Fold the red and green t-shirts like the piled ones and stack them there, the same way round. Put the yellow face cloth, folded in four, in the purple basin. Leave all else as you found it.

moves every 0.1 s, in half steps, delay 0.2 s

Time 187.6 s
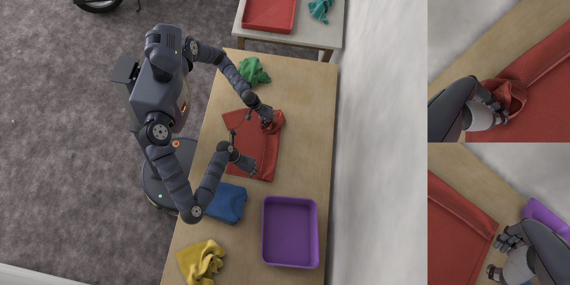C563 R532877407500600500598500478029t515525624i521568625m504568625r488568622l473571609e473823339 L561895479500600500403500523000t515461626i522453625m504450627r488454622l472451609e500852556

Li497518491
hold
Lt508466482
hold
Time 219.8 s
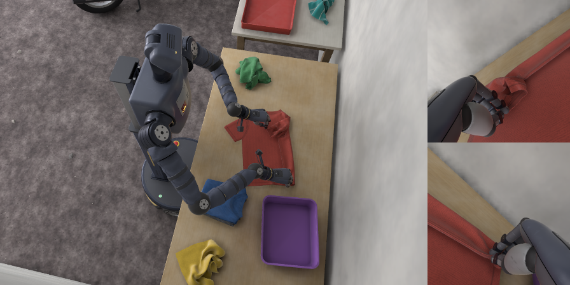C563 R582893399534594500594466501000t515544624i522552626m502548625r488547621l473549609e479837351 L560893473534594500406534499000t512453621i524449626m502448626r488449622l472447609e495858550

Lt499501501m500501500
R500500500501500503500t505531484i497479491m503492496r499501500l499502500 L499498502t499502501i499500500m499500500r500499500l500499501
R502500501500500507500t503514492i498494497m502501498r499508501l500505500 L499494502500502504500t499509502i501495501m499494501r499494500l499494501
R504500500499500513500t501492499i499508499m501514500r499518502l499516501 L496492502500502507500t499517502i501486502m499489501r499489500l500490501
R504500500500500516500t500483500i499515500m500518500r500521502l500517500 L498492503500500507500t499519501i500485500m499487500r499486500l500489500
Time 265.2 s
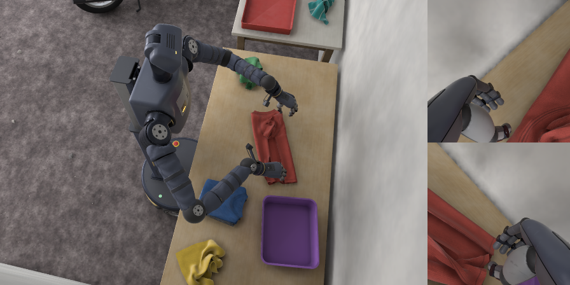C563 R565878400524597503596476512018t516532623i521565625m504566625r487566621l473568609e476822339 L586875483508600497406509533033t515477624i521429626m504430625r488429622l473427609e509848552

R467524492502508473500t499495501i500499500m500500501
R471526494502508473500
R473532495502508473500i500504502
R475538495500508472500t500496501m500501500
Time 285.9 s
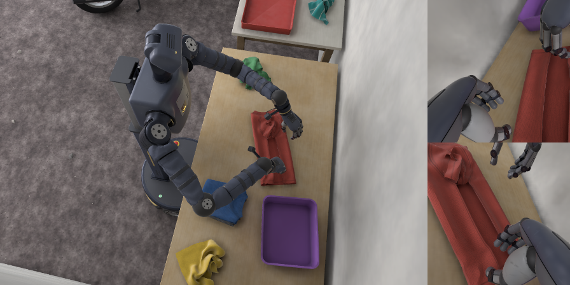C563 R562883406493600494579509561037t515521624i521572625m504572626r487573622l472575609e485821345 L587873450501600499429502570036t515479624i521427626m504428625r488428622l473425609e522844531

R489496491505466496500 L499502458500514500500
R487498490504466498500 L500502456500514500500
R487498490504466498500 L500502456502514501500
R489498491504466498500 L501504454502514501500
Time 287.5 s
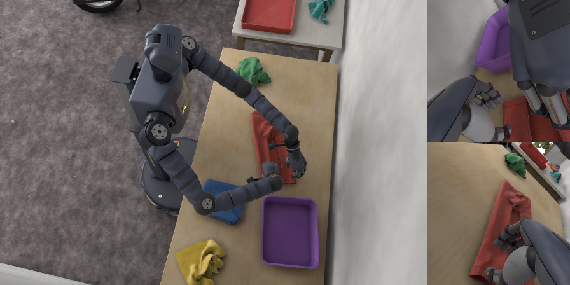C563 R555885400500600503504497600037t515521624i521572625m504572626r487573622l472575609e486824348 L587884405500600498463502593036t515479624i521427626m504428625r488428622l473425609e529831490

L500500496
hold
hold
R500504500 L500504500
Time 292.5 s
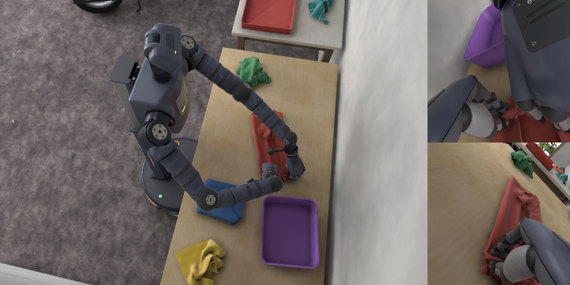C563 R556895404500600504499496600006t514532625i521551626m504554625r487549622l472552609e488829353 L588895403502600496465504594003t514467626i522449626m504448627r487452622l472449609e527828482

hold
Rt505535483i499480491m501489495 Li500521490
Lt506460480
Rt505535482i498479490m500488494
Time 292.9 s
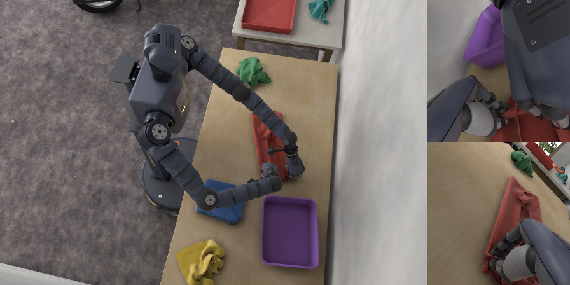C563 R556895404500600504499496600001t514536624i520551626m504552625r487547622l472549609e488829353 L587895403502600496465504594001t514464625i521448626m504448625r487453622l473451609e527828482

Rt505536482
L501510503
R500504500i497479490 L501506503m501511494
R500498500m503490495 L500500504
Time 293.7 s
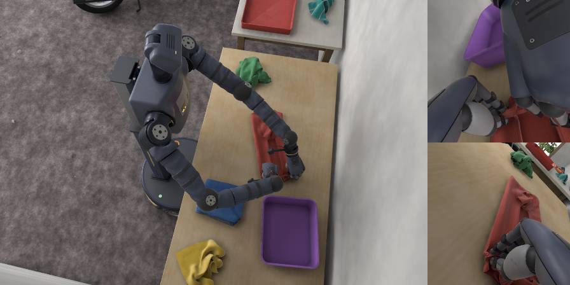C563 R556895404500600504499496600000t515538624i522552626m502550625r487547622l472549609e488829353 L588895404501600497465504594001t514463625i521448626m503448625r487453622l473451609e528828485

R498476503 L500474504e514488520
R500476504 L499478506e514488520
R501478503 L500480504e511486516
R501482503 L501482503500498500500e510488511
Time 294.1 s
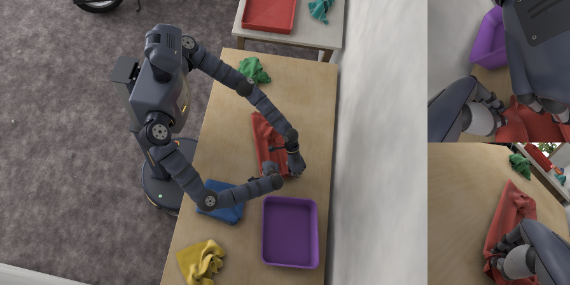C563 R556890404500600504499496600000t514539624i521553626m502549626r487547622l472549609e488827351 L588890405501600497465504594000t514463625i521448626m503448625r487453622l473451609e532826489

R499488502 L499486502e509490508
R500492500 Le507492504
hold
hold
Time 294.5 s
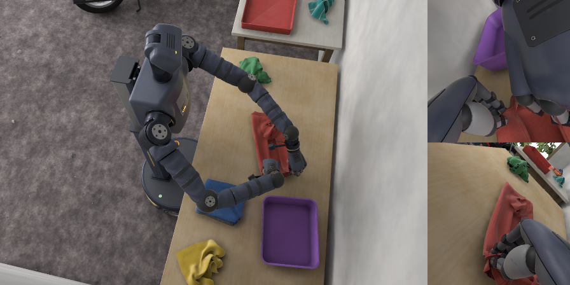C563 R556886405500600504499496600000t514539624i521553626m502549626r487547622l472549609e488826350 L588886405501600497464503593000t514463625i521448626m503448625r487453622l473451609e534823492

hold
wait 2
L499498502
hold
hold
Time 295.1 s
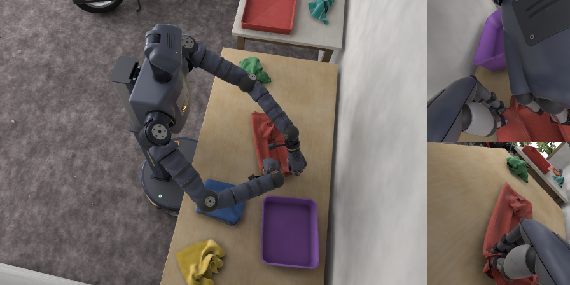C563 R556885405500600504499496600000t514539624i521553626m502549626r487547622l472549609e488825350 L588886405501600497464503593000t514463625i521448626m503448625r487453622l473451609e534822492

L498500499
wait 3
R497490505 L500488504
R498478511 L499476509502502501500
R500464516 L500464516
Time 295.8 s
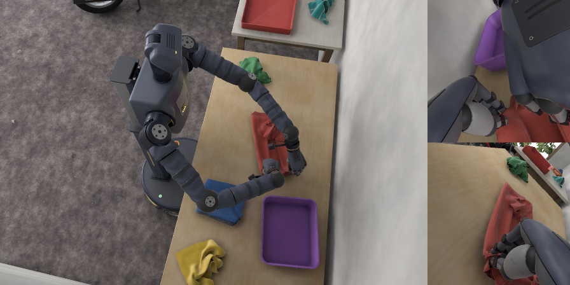C563 R556885405500600504499496600000t514539624i521553626m502549626r487547622l472549609e488825350 L588886406501600497464504593000t514463625i521448626m503448625r487453622l473451609e534822493

R497454524 L498454522500502500500
R497446533498498499500 L499446530500504500500
R498446538 L498444536499504502500
R496452542 L497448540499506502500
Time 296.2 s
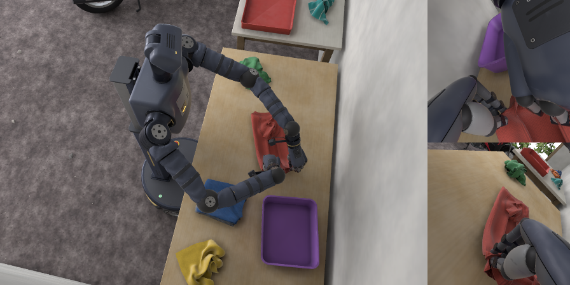C563 R556878408500600504499496600000t514539624i521553626m502549626r487547622l472549609e489823350 L587878409501600497465503594000t514463625i521448626m503448625r487453622l473451609e537820499

R496456546 L497456545500506500500
R495460553e521482512 L497462549502508501500
R495464560497500501500 L495462555502508501500
R496466562 L497464561502510501500
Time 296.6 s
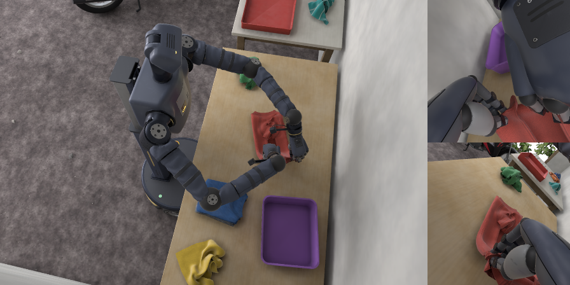C563 R555868417500600503499497600000t514539624i521553626m502549626r487547622l472549609e492820351 L587867417501600497469503595000t514463625i521448626m503448625r487453622l473451609e540816510

R494468566497500501500 L496468565503512502500e502482557
R493472568498500499500 L494474569503512502500e500484556
R493478570498500499500 L494478569503512502500e495488555
R494486569 L494484569502512501500e494492554
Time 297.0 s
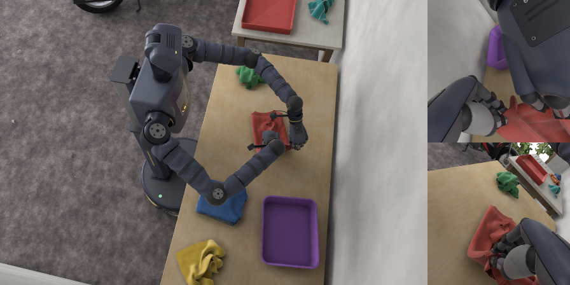C563 R554860431500600501499499600000t514539624i521553626m502549626r487547622l472549609e498817356 L586860430500600499476502597000t514463625i521448626m503448625r487453622l473451609e541813522

R494492569 L495490567502514501500
R494502566 L495500567502514501500
R494508566500502500500 L495510567499514502500
R494516569e521502543 L495518567499516502500
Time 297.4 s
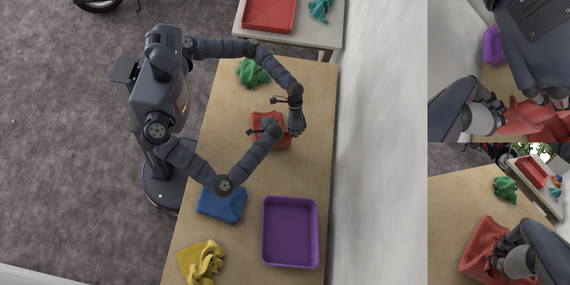C563 R553857444500600500499500600000t514539624i521553626m502549626r487547622l472549609e504816364 L585856443500600500484500599000t514463625i521447626m503448625r487453622l473451609e539811534

R494522569500502500500 L494522569502516501500
R495528567 L495528567502516501500
R495532564501504498500 L495532564500516500500
R493534559 L498534559500514500500
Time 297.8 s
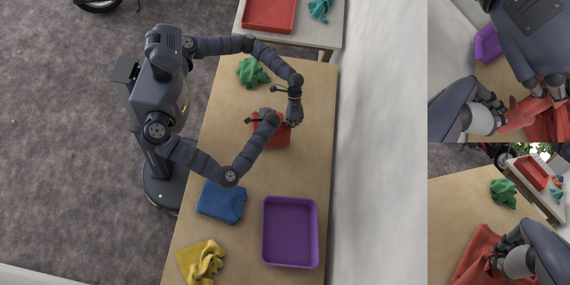C563 R552859459500600500500500600000t514539624i521553626m502549626r487547622l472549609e509816373 L584859458500600500495500600000t515463625i521447626m503448625r487453622l473451609e536813544

R494536554500504500500 L497536556500512500500
R495540548 L497538549500512500500
R497544545501502498500 L497542545500510500500
R496550542501502498500 L496548542502508501500e487510513
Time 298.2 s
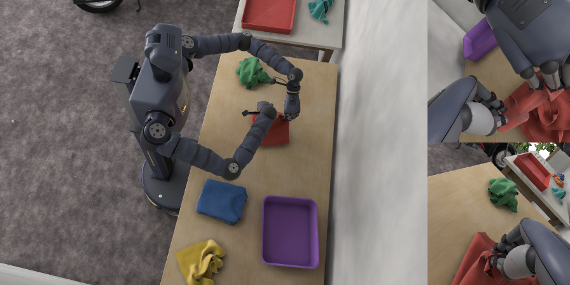C563 R551867474500600500502500600000t514539624i521553626m502549626r487547622l472549609e511820383 L583867473500600500508500600000t515463625i521447626m503448625r487453622l473451609e532817551

R497554537500504500500 L497552540502506501500e489512510
R498554531 L498552531500506500500m502511495e490516506
R496552526 L497548524500506500500
R496538519501502498500 L499536518
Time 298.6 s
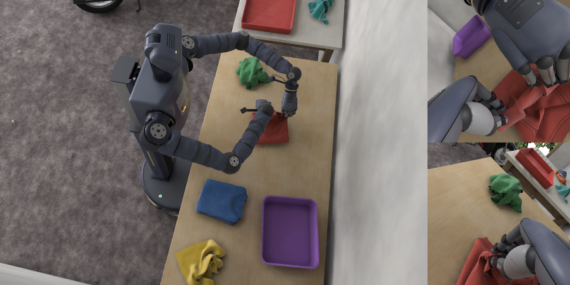C563 R551878483500600500504500600000t514539624i521553626m502549626r487547622l472549609e511826392 L583877483500600500514500599000t515463625i521447626m503448625r487453622l473451609e529820554

R497528510 L498526511m500511494
R500514504
L500502500
L500500500
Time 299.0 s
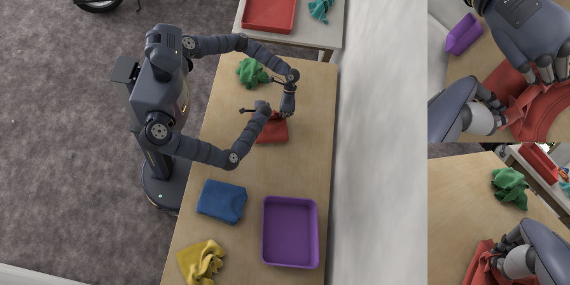C563 R550887487500600500506500600000t514539624i521553626m502549626r487547622l472549609e510830397 L583886487499600500517500599000t515463625i521447626m505448626r487453622l473451609e527823554

hold
hold
R499500497 L499500497
R499502495 L499500495
R496502491 L496502491
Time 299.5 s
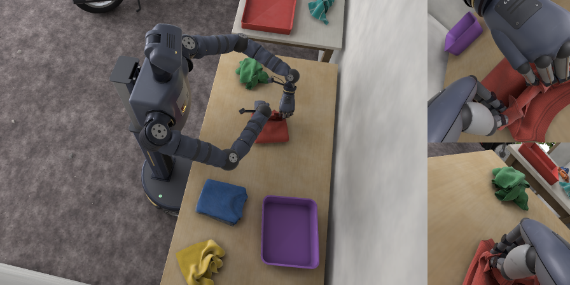C563 R550888487500600500506500600000t514539624i521553626m502549626r487547622l472549609e510830397 L582886487500600500517500599000t515463625i521447626m503448626r487453622l473451609e527823554

R495502488 L494504490
R496504486 L495504488
R496504486500502500500 L495504485
R496504486e499496486 L494504487
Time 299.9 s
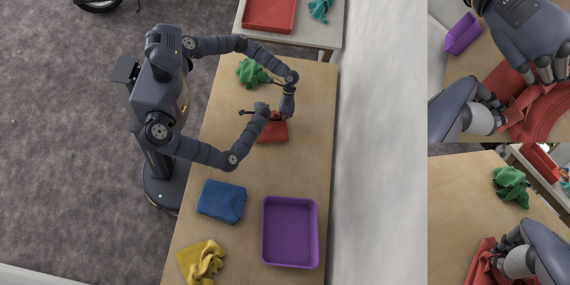C563 R550888485500600500506500600000t514539624i521553626m502549626r487547622l472549609e509831395 L582887485500600500516500599000t515463625i521447626m503448626r487453622l473451609e527823554

R495504488 L494504490
R498502492 L498504492498500499500
R499502495 L497502494
L499500497
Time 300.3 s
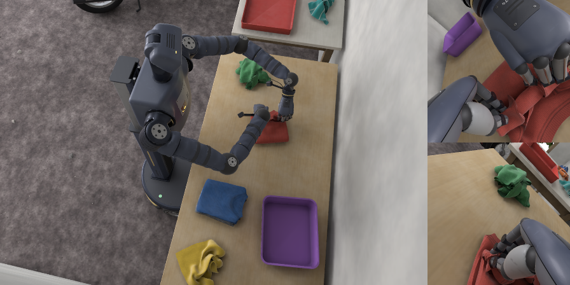C563 R549889483500600500507500600000t514539624i521553626m502549626r487547622l472549609e509830392 L581888482500600500517500599000t515463625i521447626m503448626r487453622l473451609e527824553

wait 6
L501500498
hold
hold
hold
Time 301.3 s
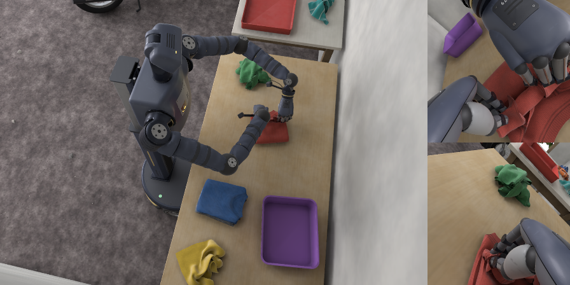C563 R549889482500600500506500600000t514539624i521553626m502549626r487547622l472549609e509830392 L581888482500600500517500599000t515463625i521447626m503448626r487453622l473451609e527824552

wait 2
Rt505529486i498480491m503492495r500502500l499502501 L500498500t504466483i498520491m501508495r500498500l499498501
Rt503510495i500496497m502503498r500507500l498509501 L499498502t502486493i500504497m501496498r500493500l497490501
Rt501487501i500515500m500518500r498523501l499520501 Lt500509499i500487500m501482501r498474502l498480501
R499498502t500479501i499520500m500523500r499525500l500522500 Lt500519500i499481500m501479501r499472502l500478500
Rt500476501i499519499m502521499r501519500l501515500 L500498500t499523501i499482499m501482500r501481500l501485499
Rt500487500i499511499m502511499r502509499l501508499 L499498502t500514500i499488499m500492499r502494498l501492499
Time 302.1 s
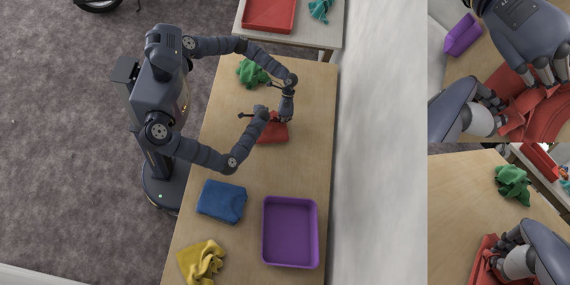C563 R549889482500600500506500600001t515539623i522556626m503555625r487555622l471558610e509830392 L581888482500600500517500599004t515462624i522443626m504441625r487444622l470441610e527824552

R500498500t500496500i500504499m501503500l501505499 Lt500504500i500496499m500498499l501495499
R499498502t500501500l501504499 Lr500500499
R499498502 Lm500501500
L499498502
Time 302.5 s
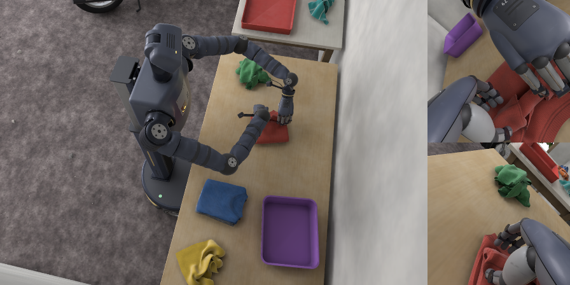C563 R549889482500600500506500600042t515518624i521574625m504575625r488575622l472574610e509830392 L581887482500600500517500599042t515482624i521425625m504425625r488426622l471425609e527824553

R500498500
hold
hold
L500500500503500499500
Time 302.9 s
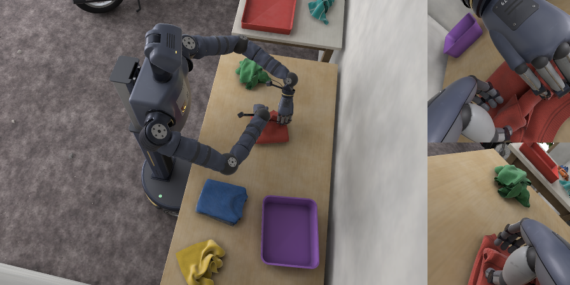C563 R549889483500600500506500600041t515519624i521575625m504575625r488575622l472577609e509830392 L580887482500600500517500599040t515481625i521426625m504426625r488425622l472423609e527824553

hold
L500500500500500500500
hold
R499498502 L500498500
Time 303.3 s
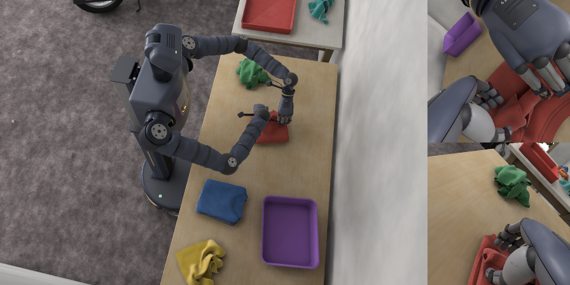C563 R549888483500600500506500600041t515519624i521575625m504575625r488575622l472577609e509830392 L581887483500600501517499599040t515481625i521426625m504426625r488425622l472423609e527824553

R498490503 L501492503
R499482506 L501484505
R499472506500504500500 L500476507498500499500
R496466507502506501500 L503470506
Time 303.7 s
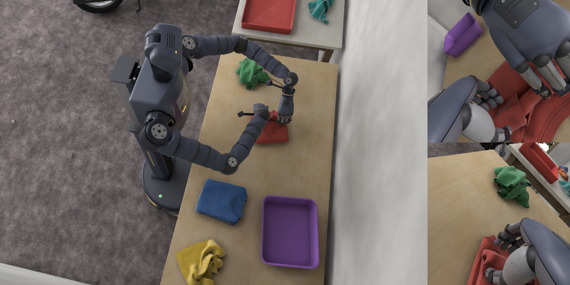C563 R549887483500600500506500600041t515519624i521575625m504575625r488575622l472577609e509830392 L581886483500600501517499599040t515481625i521426625m504426625r488425622l472423609e527824553

R497466501500510500500 L502468504
R499470495500514500500 L502472501
R499472490500518500500 L504474498499498502500
R499474486500522500500 L505476496
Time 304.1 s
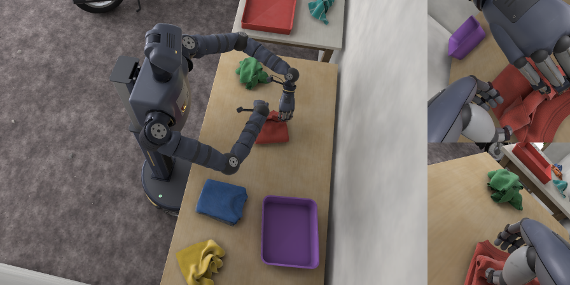C563 R548880484500600500512500599041t515519624i521575625m504575625r488575622l472577609e510827391 L581880484501600500517500599040t515481625i521426625m504426625r488425622l472423609e527822555

R499476478500526500500 L505476496500498500500
R497478473500530500500 L504478493
R498482464499534502500e493490461 L506482490500498500500e509486496
R498486460499536502500 L505486487500498500500
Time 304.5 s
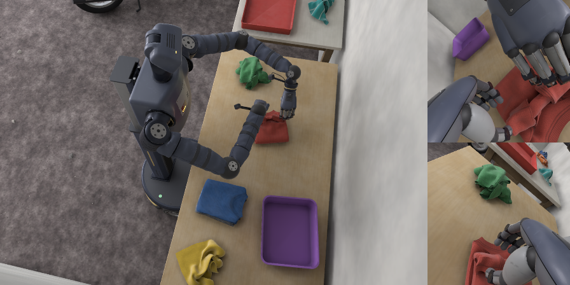C563 R548875480500600500530500595041t515519624i521575625m504575625r488575622l473577609e510825385 L582875483500600499515501599040t515481625i521426625m504426625r488425622l472423609e528820555

R499490458500534500500 L505490487
R500494461500532500500 L504494486500498500500
R499498467500526500500 L503496488
R500498477500520500500 L503498490
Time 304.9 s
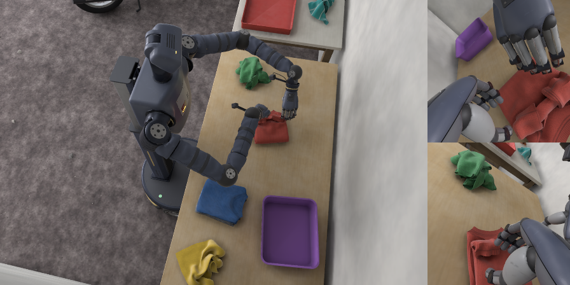C563 R548872472500600500554500584041t515519624i521575625m504575625r488575622l473577609e507824377 L583872481500600499514501599040t515481625i521426625m504426625r488425622l472423609e529818554

R500498488
L501500498
hold
hold
